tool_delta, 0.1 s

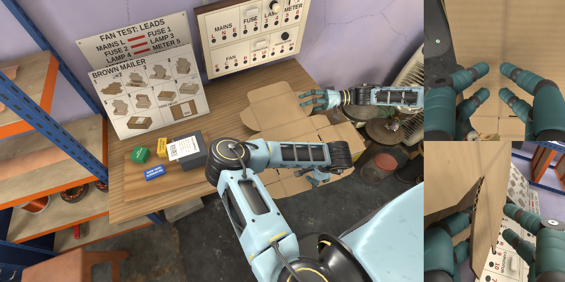R 282 712 645, -99 14 8, -16 -95 -28, 20, tips 19 -18 131, 19 18 130, -19 18 130, -19 -19 131. L 261 763 360, 0 96 27, -28 -26 93, 12, tips 19 14 131, 19 -14 131, -19 -14 131, -19 14 131. Base. Camera 1559, -10 82 56, 99 12 0

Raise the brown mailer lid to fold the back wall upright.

R500500500499499497497t500504500i500497500m500496500r500496500 L491526476499499500501t500500500i500500500m500500500r500500500 B500500500
